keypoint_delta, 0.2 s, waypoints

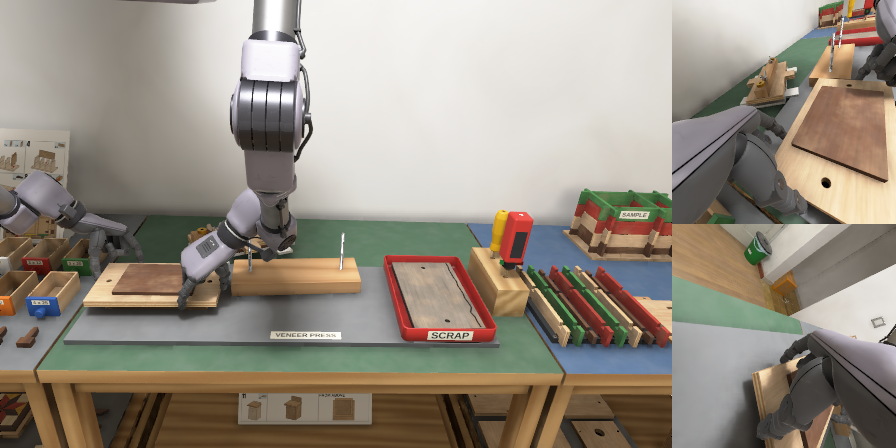R -252 571 822, -24 93 29, -76 1 -65, 57, tips 16 -4 125, 25 92 126, 5 44 67, -11 41 59, -27 38 55. L -456 574 910, 24 93 -28, -64 -7 -77, 54, tips 13 2 125, 25 -91 126, 5 -44 67, -12 -41 58, -27 -38 54. Base. Camera 1467, 2 44 90, 100 -5 0

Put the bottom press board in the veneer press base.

R498499502490500490511500508t498513501i499490501m500500497r500501499l500501498 L501499499511502510492499489t504488501i499509500m500500497r500499499l500499499 B501501499
